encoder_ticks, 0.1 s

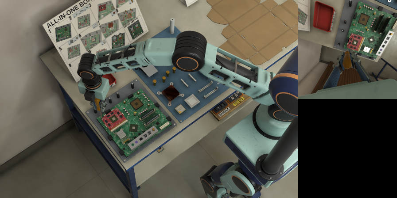R joints -40 57 4 65 -4 58 -80, 504 426 138, 0 1 -100, -83 -56 -1, 18. Torso joints 431. Base. Camera -184 678 1521, 38 -27 -88, -61 -80 -2
1598,2691,2095,2788,2007,2708,1137,18,431,0,0,2048

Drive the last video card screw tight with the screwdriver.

1560,2691,2030,2793,2067,2701,1420,0,430,0,0,2048
